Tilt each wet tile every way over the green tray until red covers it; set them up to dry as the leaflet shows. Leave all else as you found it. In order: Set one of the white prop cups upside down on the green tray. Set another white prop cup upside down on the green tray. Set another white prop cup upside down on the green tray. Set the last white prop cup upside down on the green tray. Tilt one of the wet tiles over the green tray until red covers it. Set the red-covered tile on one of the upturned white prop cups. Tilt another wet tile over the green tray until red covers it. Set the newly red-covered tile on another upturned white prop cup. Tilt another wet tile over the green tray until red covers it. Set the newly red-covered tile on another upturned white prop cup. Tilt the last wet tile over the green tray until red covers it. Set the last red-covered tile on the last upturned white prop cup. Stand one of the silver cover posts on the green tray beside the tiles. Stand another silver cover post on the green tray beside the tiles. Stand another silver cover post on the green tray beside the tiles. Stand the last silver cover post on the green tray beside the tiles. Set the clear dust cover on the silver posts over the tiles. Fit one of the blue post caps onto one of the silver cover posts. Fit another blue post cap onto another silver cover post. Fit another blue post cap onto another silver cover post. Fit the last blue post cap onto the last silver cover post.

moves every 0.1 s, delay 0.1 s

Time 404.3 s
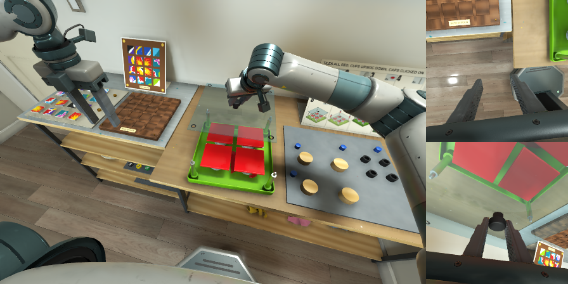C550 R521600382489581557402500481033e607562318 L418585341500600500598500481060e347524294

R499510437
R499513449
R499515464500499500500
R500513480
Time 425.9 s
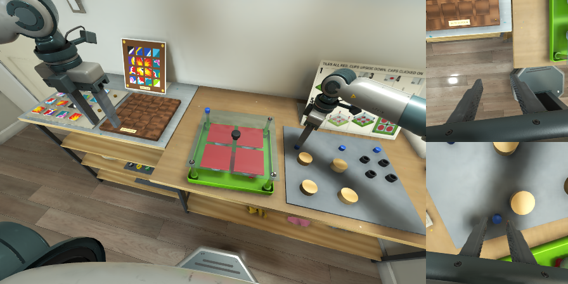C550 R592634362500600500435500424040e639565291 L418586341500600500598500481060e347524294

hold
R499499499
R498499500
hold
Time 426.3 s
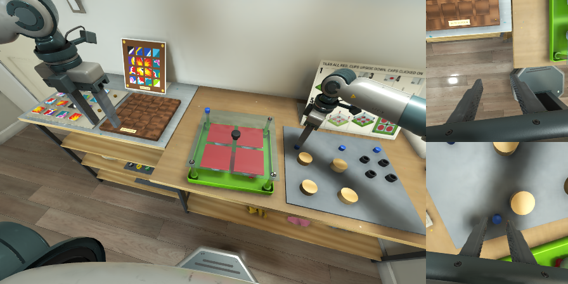C550 R592634362500600500435500424040e639565291 L418586341500600500598500481060e347524294

hold
hold
R501507499500501500500
R501515498
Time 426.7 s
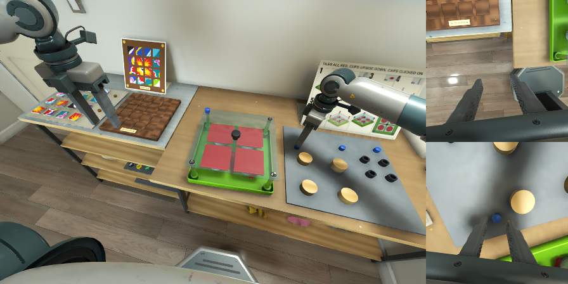C550 R592634363500600500435500424040e639565291 L418586341500600500598500481060e347524294

R501522498
R501523499
R501520499
R501515499
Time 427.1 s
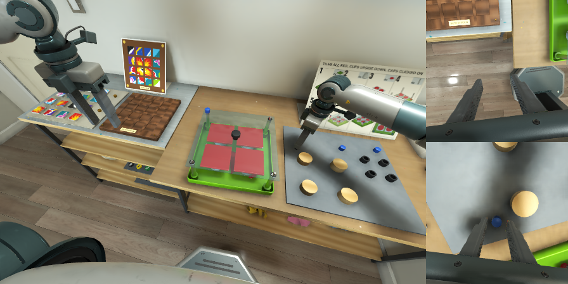C550 R592641363500600500434500425040e638568291 L418586341500600500598500481060e347524294

hold
R500504499
hold
hold
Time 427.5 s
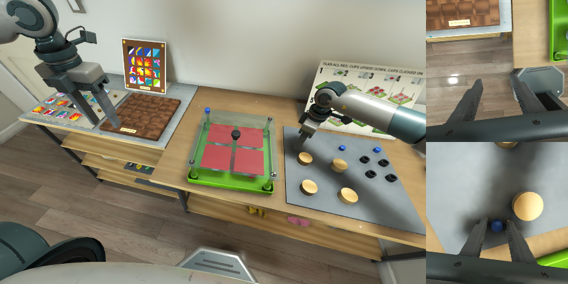C550 R592645363500600500434500425040e638570291 L418586341500600500598500481060e347524294

hold
R500499499500500499470
hold
hold
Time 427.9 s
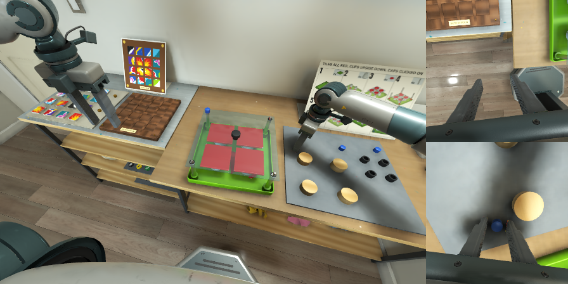C550 R592645363500600500434500425040e638570291 L418586341500600500598500481060e347524294

hold
hold
hold
hold
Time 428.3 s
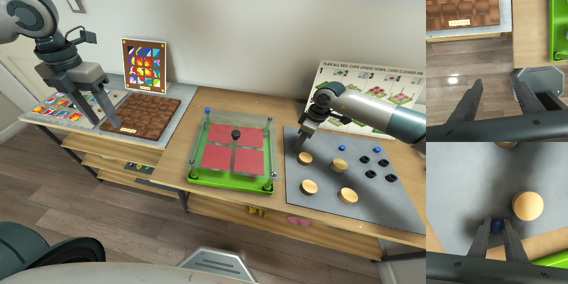C550 R592645363501600500434500425021e638570291 L418586341500600500598500481060e347524294

hold
R500497499
R500486499
R499472499
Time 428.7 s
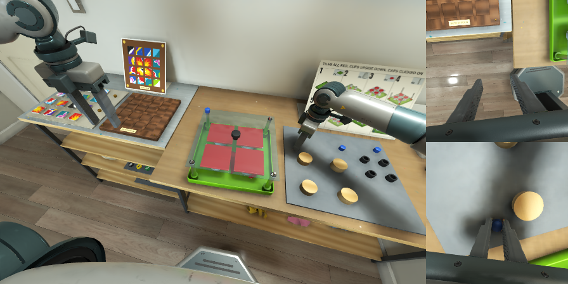C550 R592645363501600500434500425021e638570291 L418586341500600500598500481060e347524294

R495453497
R487439494500498501500
R472434490500496500500e494468512
R456439484499494500500
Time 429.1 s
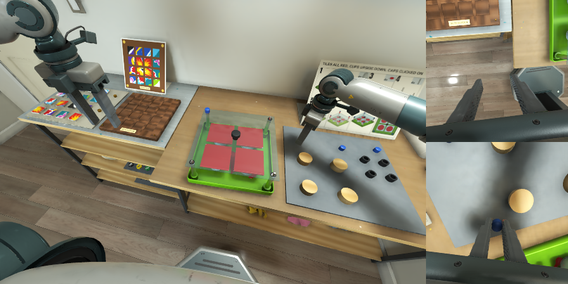C550 R590631362500600500435501424021e638564292 L418586341500600500598500481060e347524294

R441452479499492500500
R430466476499490500500
R425479474500490500500
R423486473500489500500
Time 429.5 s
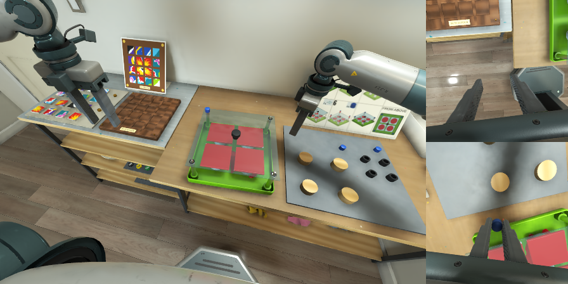C550 R572613356501600500442501419021e633555299 L418585341500600500598500481060e347524295

R422489473500489501500
R421490473499489501500
R421491473499489501500
R421491473499489501500e443492534
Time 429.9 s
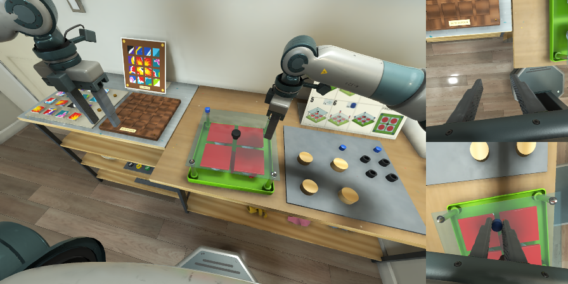C550 R545609348501600500453501412021e620553311 L418586341500600500598500481060e347524294

R421491473500490501500
R422490473500490500500
R422491472500489500500
R422490472500489501500
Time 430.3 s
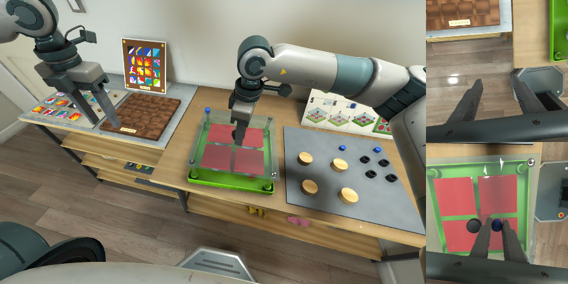C550 R517606340501600500464500407021e599550322 L418586341500600500598500481060e347524294

R424491473500489501500
R429493475500490501500
R444500480500492501500
R461508486500495501500
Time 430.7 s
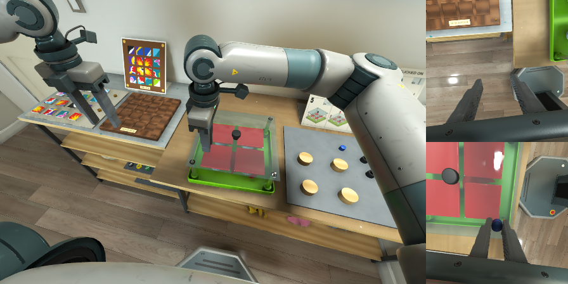C550 R491603331501600500477500403021e574547330 L418586341500600500598500481060e348524295

R480508492
hold
R499501498
hold
